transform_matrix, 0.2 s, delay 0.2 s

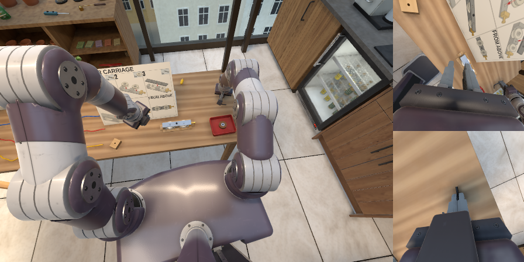R 592 -335 16, 32 -13 -94, -40 -92 -1, 4. L 419 111 201, 33 -7 -94, 63 -72 28, 24. Camera 4 -17 834, 43 -11 -90, -26 -97 0
right matrix: 0.861 -0.399 0.317 0.592 -0.377 -0.917 -0.130 -0.335 0.343 -0.008 -0.939 0.016; gripper: 0.004
left matrix: 0.699 0.634 0.332 0.419 0.688 -0.722 -0.069 0.111 0.196 0.277 -0.941 0.201; gripper: 0.024

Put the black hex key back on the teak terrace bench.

right matrix: 0.860 -0.401 0.315 0.592 -0.379 -0.916 -0.130 -0.335 0.340 -0.008 -0.940 0.016; gripper: 0.050
